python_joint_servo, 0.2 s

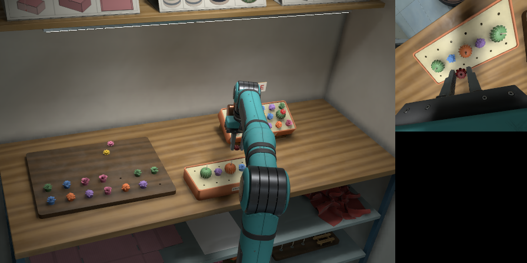R joints 13 6 90 1 83 -9, 706 -148 141, 0 1 -100, 8 100 1, 26. Base. Camera -756 440 1190, 81 -24 -54, -22 -97 10
arm.servo_j([0.230, 0.110, 1.576, 0.013, 1.457, -0.148])
arm.gripper.move(0.026)
base.move(0.000, 0.000, 0.000)

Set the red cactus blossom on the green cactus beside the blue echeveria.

arm.servo_j([0.318, 0.122, 1.556, 0.006, 1.465, -0.236])
arm.gripper.move(0.023)
